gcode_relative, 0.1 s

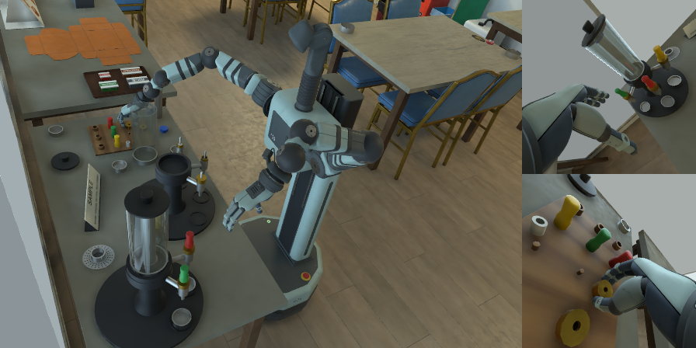R 540 -547 763, 1 1 -100, 94 -34 0, 28, tips 13 19 104, 20 59 105, 6 60 105, -8 34 50. L 502 399 1141, 0 0 -100, -100 -6 0, 81, tips 13 10 103, 18 -89 104, 3 -89 105, -11 -90 102. Base. Camera 918 996 1939, -45 -60 -66, -87 47 16

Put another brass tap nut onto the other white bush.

T1 G91 G1 X-0.5 Y0.1 Z11.5 A0.0 B0.0 C0.0 S13.1
